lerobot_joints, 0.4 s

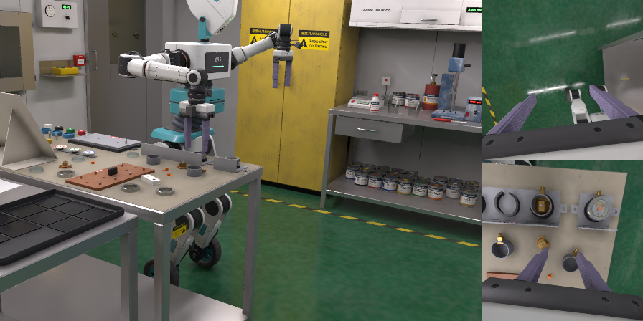R joints 97 84 -100 92 -89 86 -78, 402 -521 92, 0 1 -100, 100 -6 0, 68. L joints 125 51 -101 113 -63 97 -119, 382 219 272, 0 0 -100, 0 -100 0, 128. Torso joints 363. Base. Camera 1421 -1969 512, -48 84 -25, 86 50 5
{"right_j1.pos": 96.7, "right_j2.pos": 83.7, "right_j3.pos": -100.4, "right_j4.pos": 91.9, "right_j5.pos": -88.5, "right_j6.pos": 86.2, "right_j7.pos": -78.3, "right_grip.pos": 53, "left_j1.pos": 125.3, "left_j2.pos": 51.3, "left_j3.pos": -101.1, "left_j4.pos": 112.9, "left_j5.pos": -63.4, "left_j6.pos": 97.0, "left_j7.pos": -118.8, "left_grip.pos": 100, "t1.pos": 362.8, "forward.pos": 0.0, "left.pos": 0.0, "turn_left.pos": 0.0}

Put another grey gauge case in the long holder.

{"right_j1.pos": 92.1, "right_j2.pos": 77.7, "right_j3.pos": -101.5, "right_j4.pos": 75.8, "right_j5.pos": -87.1, "right_j6.pos": 80.9, "right_j7.pos": -86.6, "right_grip.pos": 53, "left_j1.pos": 125.3, "left_j2.pos": 51.4, "left_j3.pos": -101.0, "left_j4.pos": 113.0, "left_j5.pos": -63.4, "left_j6.pos": 97.0, "left_j7.pos": -118.8, "left_grip.pos": 100, "t1.pos": 362.8, "forward.pos": 0.1, "left.pos": 0.0, "turn_left.pos": 0.0}
